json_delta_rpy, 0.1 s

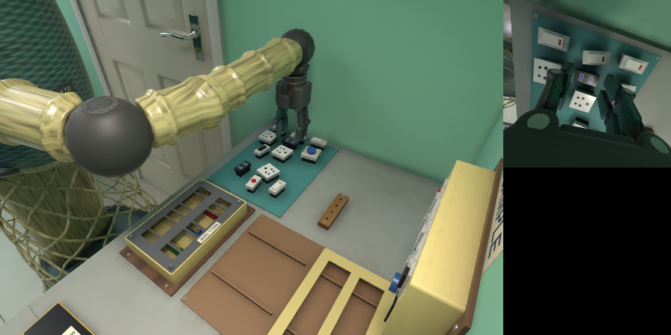R 738 232 841, 0 0 -100, 97 -26 0, 50. Camera 924 -485 1321, -31 70 -64, 93 37 -4

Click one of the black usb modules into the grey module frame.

{"arm": {"position": {"x": 0.0, "y": -0.1, "z": 0.0}}}
